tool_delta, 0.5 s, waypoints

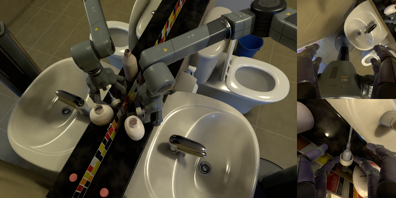R -50 827 398, -23 97 7, 34 15 -93, 109, tips 22 -62 176, 22 66 175, -22 29 179, -22 -30 179. L 300 333 6, 0 100 0, -37 0 93, 151, tips 22 88 176, 22 -88 176, -22 -88 176, -22 88 176. Camera 856, -4 88 48, 100 4 0

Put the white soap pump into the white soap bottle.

R508496468501499500495t500500500i500495501m500490498r500511498 L501500500
